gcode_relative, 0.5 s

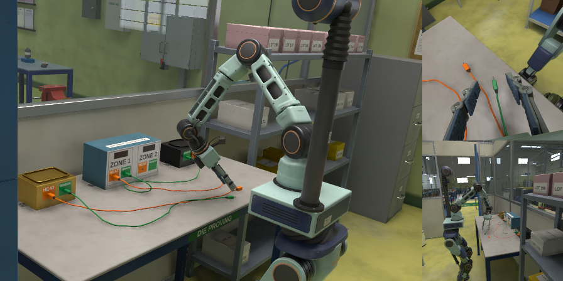R 359 -100 892, -33 -58 -74, -88 48 1, 60. Base. Camera -567 1318 1515, 56 -78 -27, -79 -61 11

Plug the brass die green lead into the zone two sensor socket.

G91 G1 X-4.6 Y-7.2 Z-40.4 A0.0 B-0.1 C-1.0 S30.6
